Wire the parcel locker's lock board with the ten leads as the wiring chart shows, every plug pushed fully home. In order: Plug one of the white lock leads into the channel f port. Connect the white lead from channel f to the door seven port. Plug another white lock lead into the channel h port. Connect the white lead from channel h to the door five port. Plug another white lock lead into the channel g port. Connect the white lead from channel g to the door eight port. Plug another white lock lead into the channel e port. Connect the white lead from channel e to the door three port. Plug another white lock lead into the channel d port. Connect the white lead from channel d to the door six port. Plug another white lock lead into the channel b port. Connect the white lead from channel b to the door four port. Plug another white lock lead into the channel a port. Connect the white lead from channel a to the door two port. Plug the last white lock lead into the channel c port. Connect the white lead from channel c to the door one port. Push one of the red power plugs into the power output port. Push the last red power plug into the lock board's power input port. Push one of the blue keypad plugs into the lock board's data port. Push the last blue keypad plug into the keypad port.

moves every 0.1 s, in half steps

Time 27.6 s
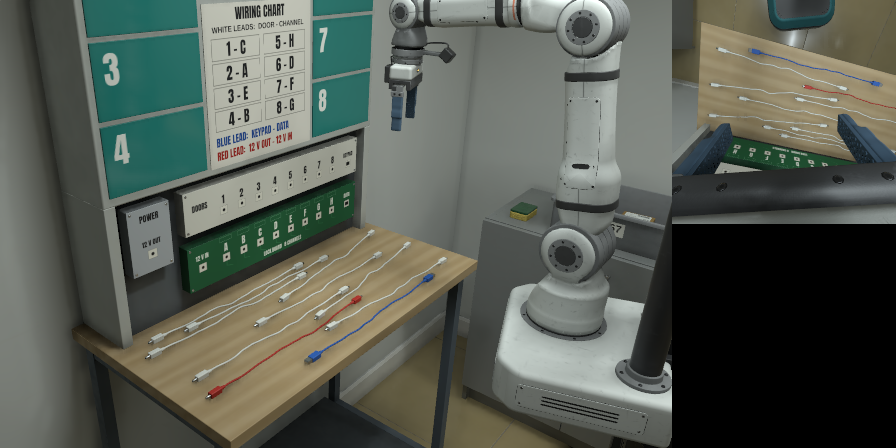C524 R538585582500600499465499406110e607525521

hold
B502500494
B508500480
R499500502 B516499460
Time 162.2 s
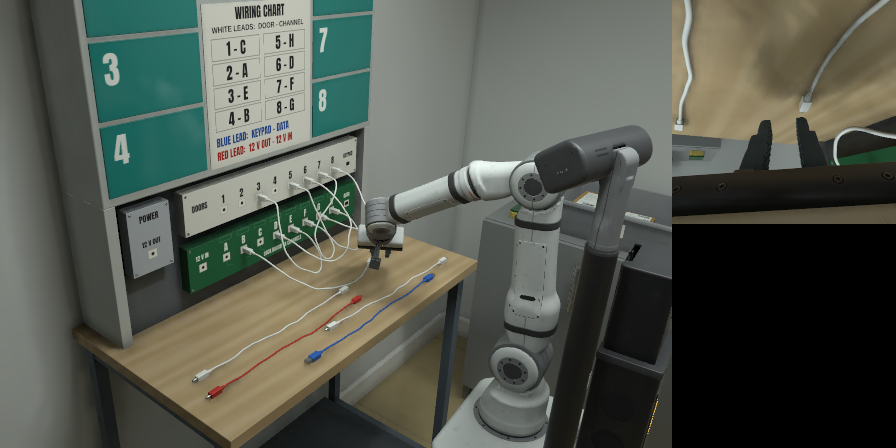C524 R530681612508575566401501512025e598597526

R450512540
R473506523
R490502511
hold
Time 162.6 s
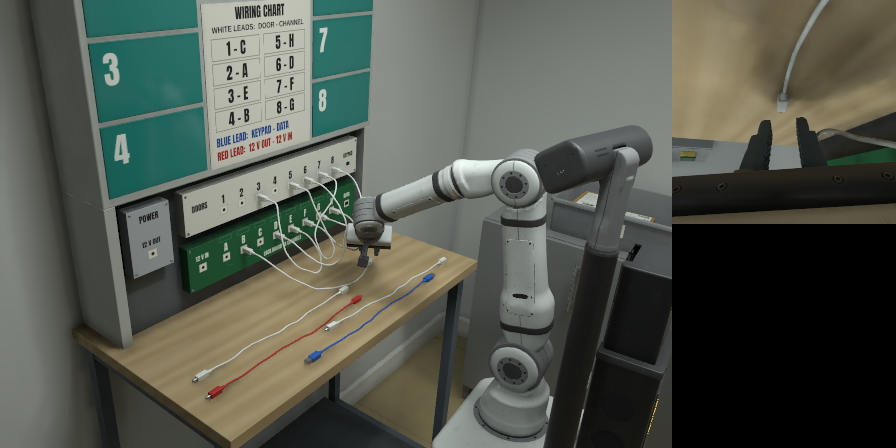C524 R526682616508574566401500512025e590597531

hold
hold
R502520505500502500500
R502536511500504500500
R502544513500504500500
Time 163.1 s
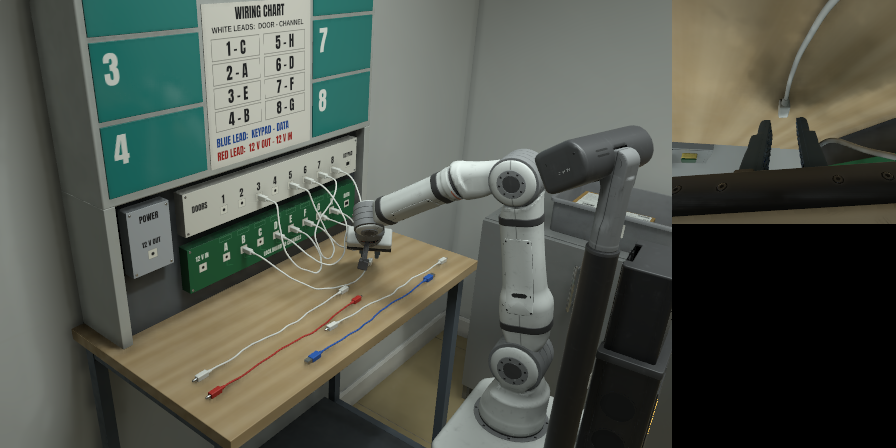C524 R526685617509574566401500513025e588598533

R502532507
R502518501
R500506500
hold
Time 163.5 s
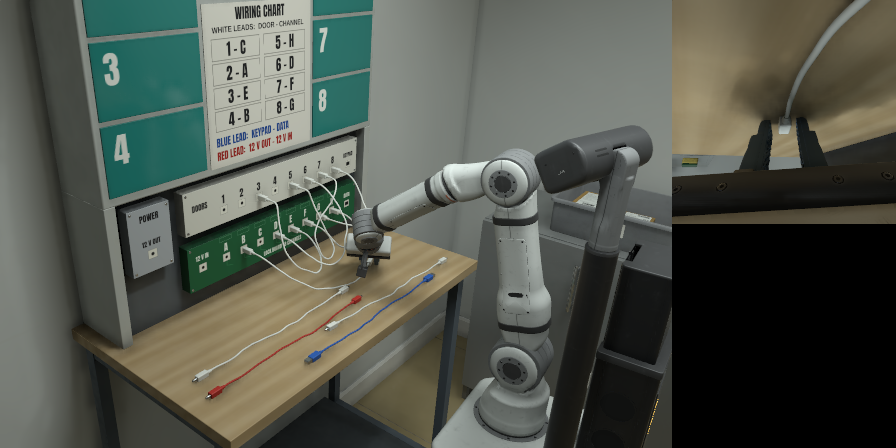C524 R526690618510574566401500514025e586598534

R500500500500500500475
hold
hold
hold
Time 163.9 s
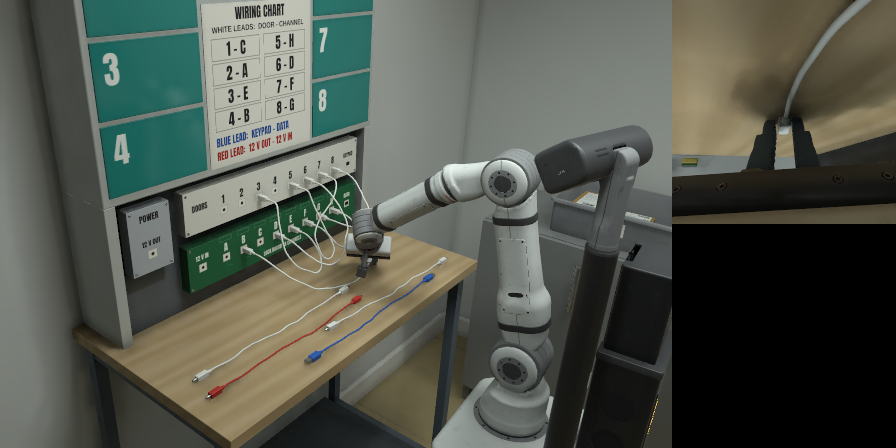C524 R526690618510574566401500514016e586598534

hold
hold
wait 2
R506484496
R513468487500498500500
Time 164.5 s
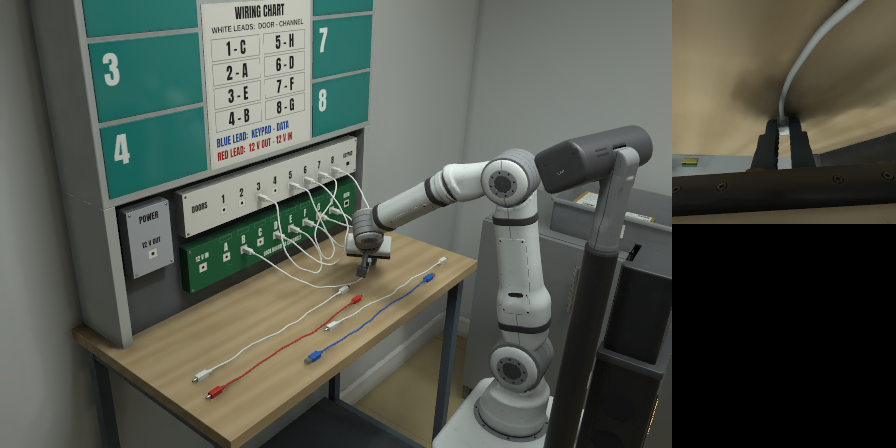C524 R526690618510574566401500514011e587598534

R536468470500494500500
R557480452500488500500
R564470442500478500500
R552448440500472500500
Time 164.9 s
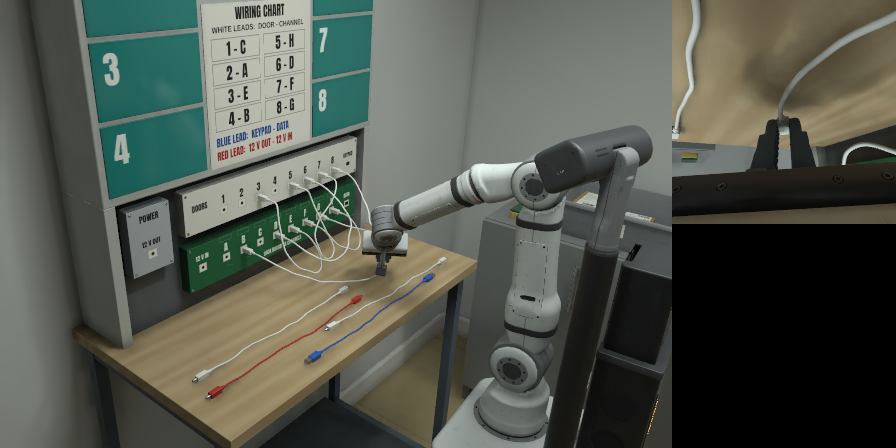C524 R536683609504574567400500505011e601596524

R518424441500466500500
R481412443501464498500
R450412443499462497500
R431418443498462499500
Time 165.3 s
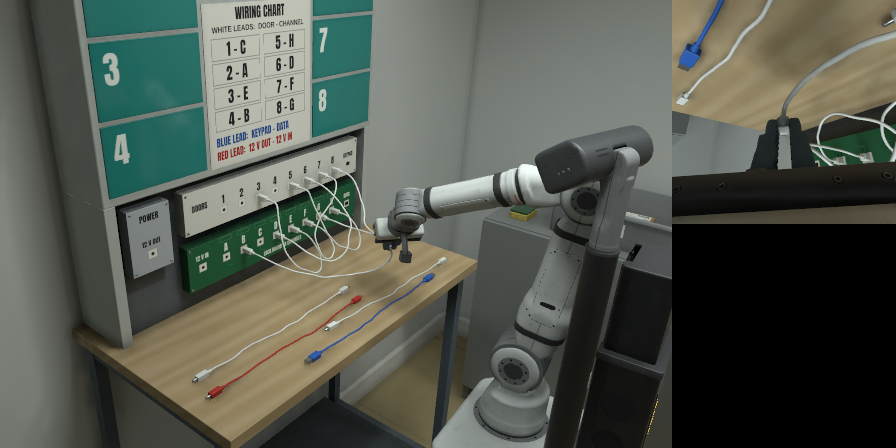C524 R535667597488574566402501481011e618598514

R414426448500462500500
R404432455500460500500
R395440468500458500500
R392442482499458502500
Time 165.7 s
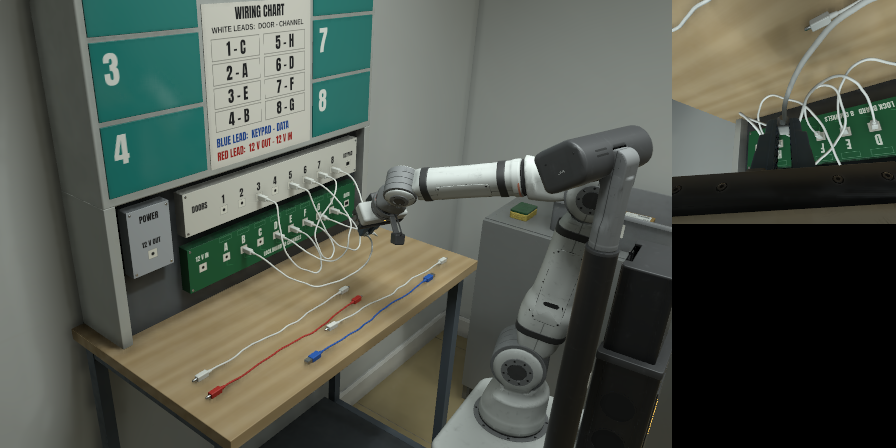C524 R517653588470574560411501455011e618598516

R387444496499460502500
R386446506500462500500
R385448514500464500500
R389452521500468500500
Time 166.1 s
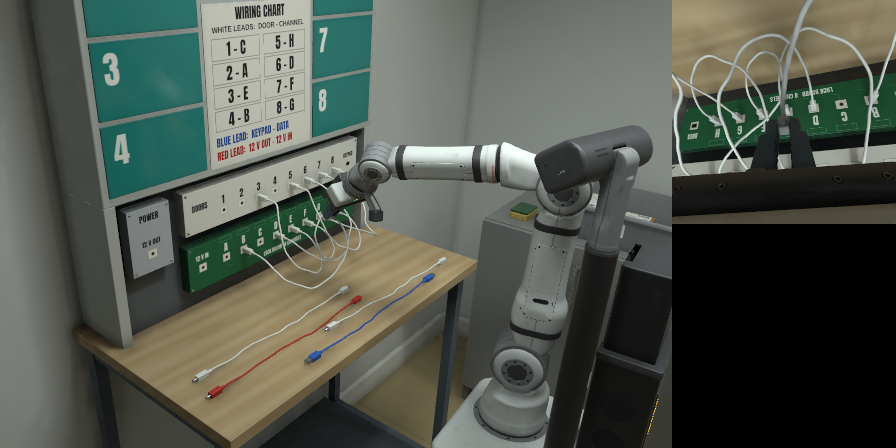C524 R495642588456574550426501433011e605596522

R395460534499476502500
R406472542501482503500
R426484543501490503500
R450494534
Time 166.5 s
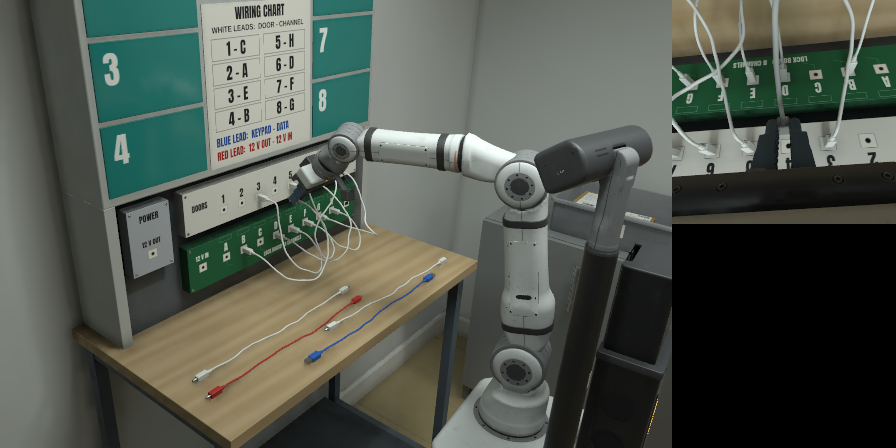C524 R477636594449574544435500424011e589597530

R475498519
hold
hold
hold
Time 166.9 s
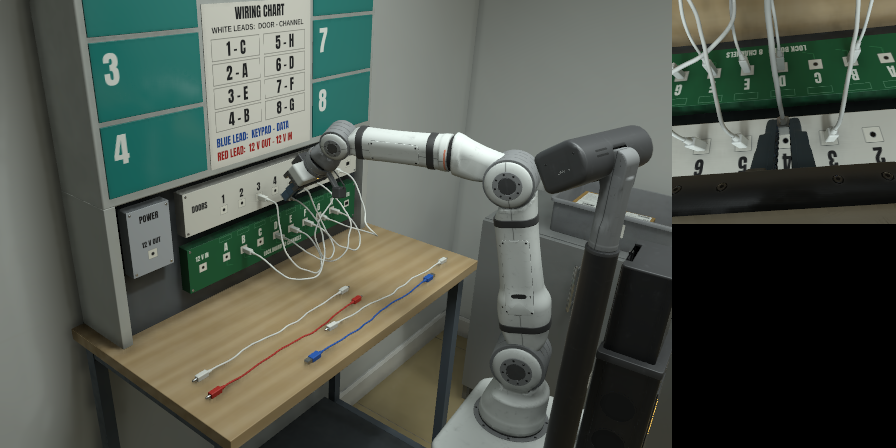C524 R472636597448574544436500424011e586598531

hold
hold
R490494511
R480490521502500501500
R478494522
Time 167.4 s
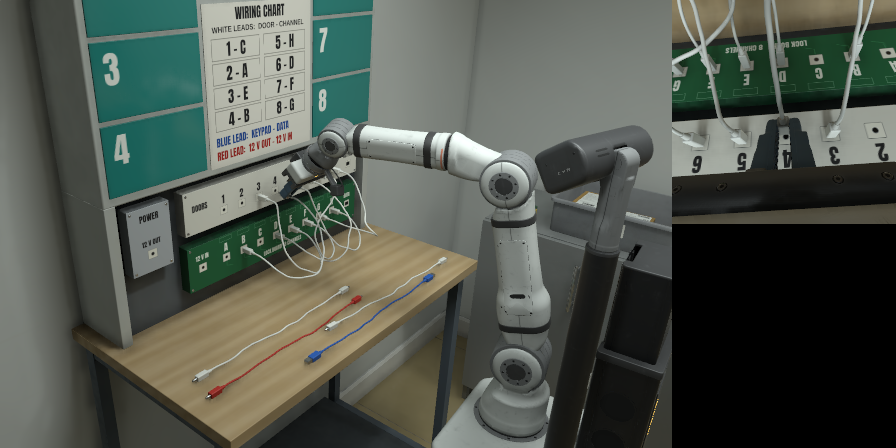C524 R471635599448574544436500424011e583599533

R484496516
R487498513
R484500516
R482502517
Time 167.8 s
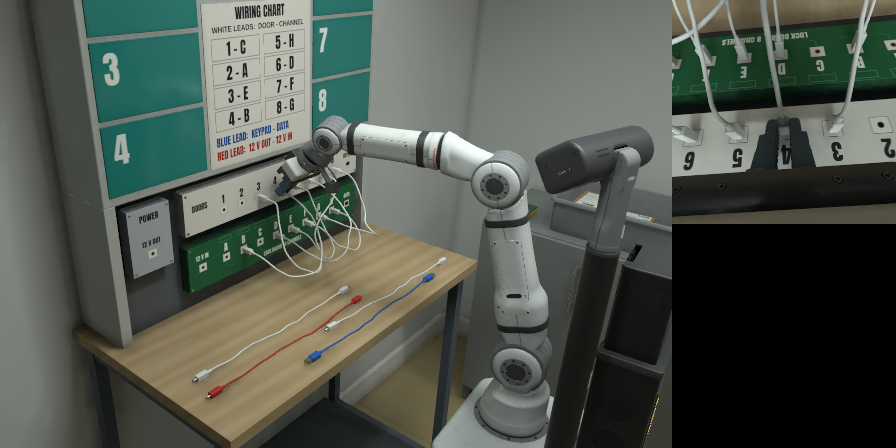C524 R468634601449574543436500423011e580599535

R478502520
hold
hold
R490502509
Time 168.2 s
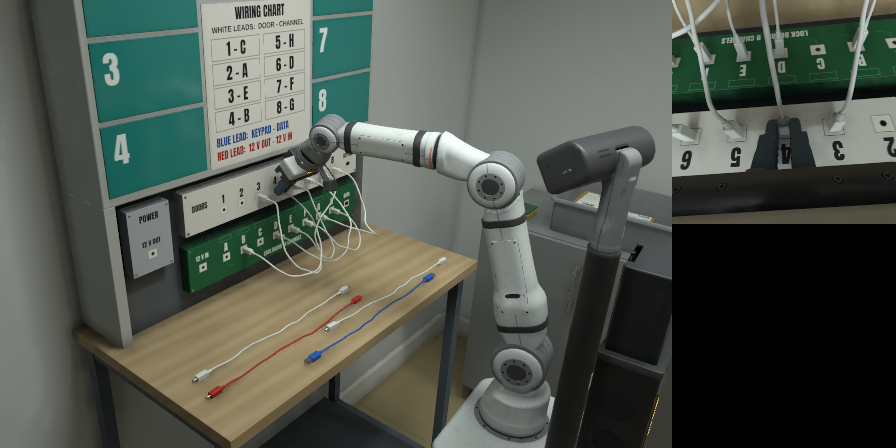C524 R467634602449575543436500423011e578600536

R494500504502500505511
R497500503
R497500503503500503500
hold
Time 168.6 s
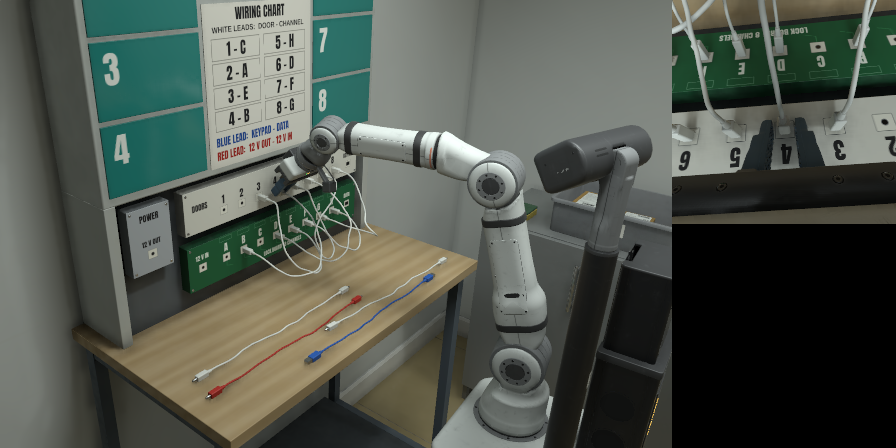C524 R467634602448574543436500423022e579600535

R503494497
R510478491
R522458478500496500500
R538438462500482500500
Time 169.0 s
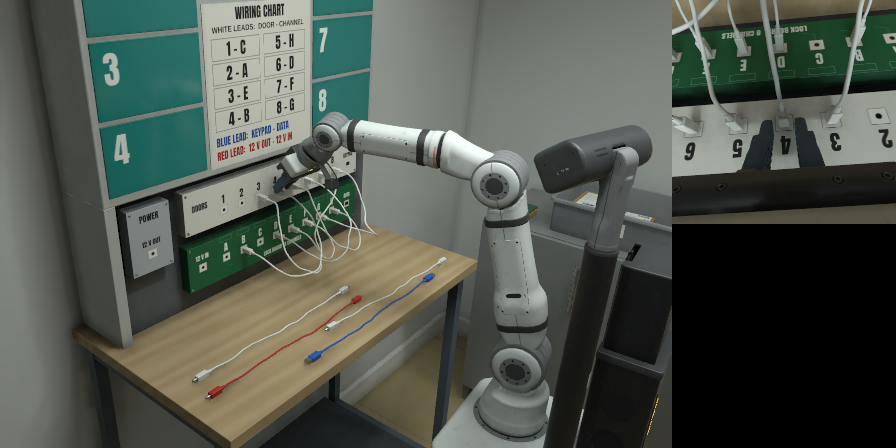C524 R468632601448573544436500423022e582599534

R551432450500470500500
R553442442500462500500
R551462437498460499500
R544486439498458499500
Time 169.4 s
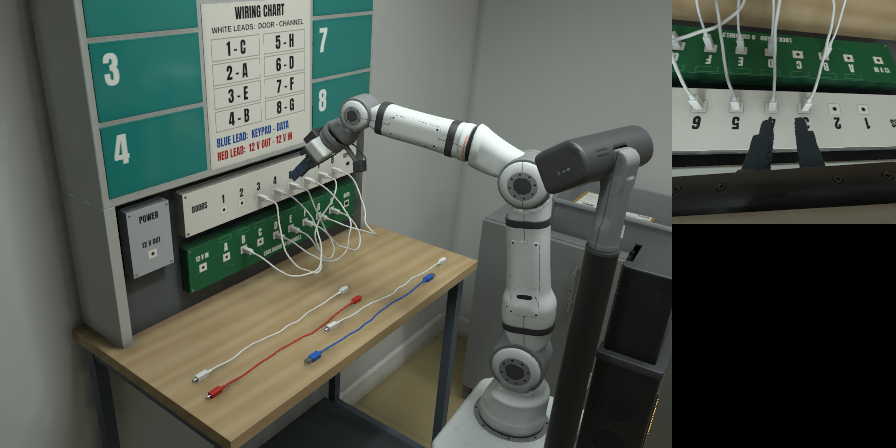C524 R479619589439573530457500410022e594597528

R541502436499458497500
R539520435501458498500
R537532434501458498500
R534544438498458499500
